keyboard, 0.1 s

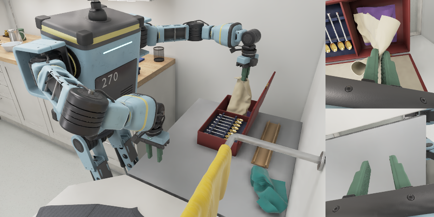R -47 649 738, 1 100 -1, -86 1 51, 34. L 408 515 1172, -1 100 0, 80 1 60, 7. Base. Camera 750, -1 50 86, 100 2 0

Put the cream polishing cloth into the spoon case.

L> d3 f3 w4 q1 x2
